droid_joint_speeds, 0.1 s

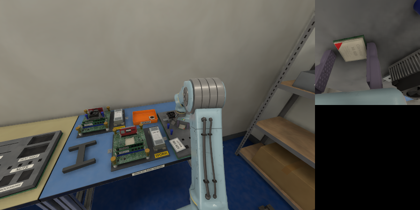R joints 11 27 -6 101 -13 61 2, 536 -136 13, 0 0 -100, 61 80 0, 51. Torso joints 387. Camera 26 160 528, 82 -23 -53, -28 -96 0

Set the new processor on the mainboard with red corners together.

[0.00, -0.01, 0.00, -0.01, -0.01, 0.02, -0.01, 0.47, 0.000]
